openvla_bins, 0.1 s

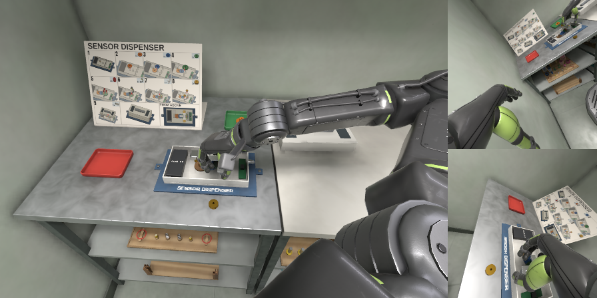R -19 56 560, -1 71 71, -82 -41 39, 31, tips 15 24 124, 23 70 125, 6 70 126, -10 40 66, -21 39 60. L -480 275 100, 0 71 71, 7 71 -70, 96, tips 15 12 123, 21 -106 124, 4 -106 125, -13 -107 122, -28 -104 102. Base. Head -36 45. Camera 1340, 0 -71 -71

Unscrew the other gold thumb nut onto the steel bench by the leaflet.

129 124 132 127 149 150 82 128 128 128 128 128 128 128 128 128 128 128 128 128 128 128 128 128 128 128 128 128 255 128 128 128 128 128 128 128 128 128 128 128 128 128 128 128 128 128 128 128 128
